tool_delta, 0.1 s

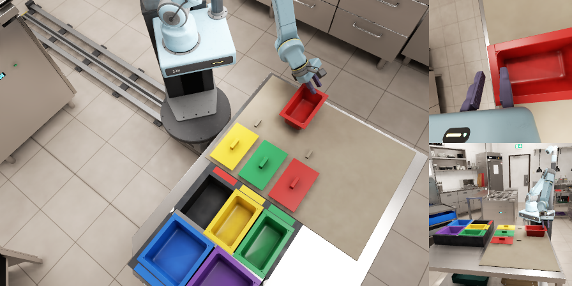R 312 998 709, 53 74 -40, -60 0 -80, 28. Camera 1081, -5 89 45, 100 6 0

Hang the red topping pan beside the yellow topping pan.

R499497503500500500472
